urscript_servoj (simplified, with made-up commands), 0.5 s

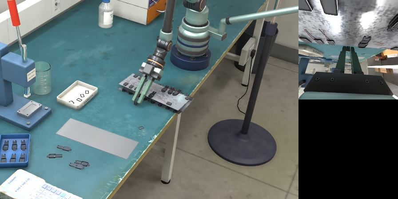R joints -3 36 140 -41 0, 416 21 829, 70 4 -71, -5 100 0, 13. Camera 1650 839 1898, -69 -43 -58, -58 81 9
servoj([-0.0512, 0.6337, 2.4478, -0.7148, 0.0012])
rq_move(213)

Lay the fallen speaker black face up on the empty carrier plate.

servoj([-0.0510, 0.6524, 2.4407, -0.7265, 0.0011])
rq_move(228)
